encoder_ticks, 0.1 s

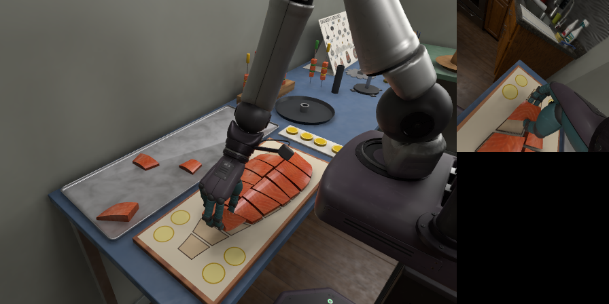R joints -20 37 1 130 -89 -34 21, 312 220 66, 0 1 -100, -4 100 1, 34, tips 15 22 124, 24 72 126, 6 71 125, -10 41 62, -22 40 56. Torso joints 780. Base. Camera 21 580 571, 51 -64 -57, -77 -63 2
1821,2472,2062,3526,1036,1657,2289,34,15,22,124,24,72,126,6,71,125,-10,41,62,-22,40,56,780,0,0,2048

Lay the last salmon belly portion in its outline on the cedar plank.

1822,2480,2063,3523,1048,1659,2279,20,15,26,124,24,70,125,6,70,125,-10,41,62,-21,40,56,780,0,0,2048
